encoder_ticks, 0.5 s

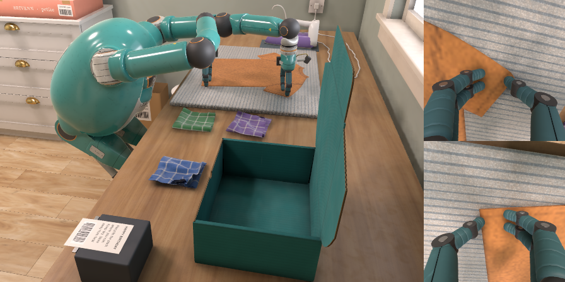R joints 137 37 -72 112 105 -91 5, 377 56 797, -1 2 -100, -18 98 2, 30, tips 0 -24 146, 12 22 146, -12 22 146. L joints 138 23 -86 27 -80 94 -46, 701 27 798, 6 2 -100, 17 -99 -2, 29, tips 0 24 145, 12 -23 146, -12 -23 146. Torso joints 229. Base. Camera 706 -1322 1382, -19 83 -53, 98 22 0
3603,2470,1227,3318,3237,1013,2109,30,0,-24,146,12,22,146,-12,22,146,3618,2307,1070,2355,1136,3117,1519,29,0,24,145,12,-23,146,-12,-23,146,229,0,0,2048

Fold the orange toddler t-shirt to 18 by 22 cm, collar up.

3601,2465,1225,3312,3238,1014,2108,18,0,-18,146,12,16,147,-12,17,147,3614,2317,1069,2372,1137,3114,1527,9,0,18,146,12,-18,146,-12,-17,147,229,0,0,2048
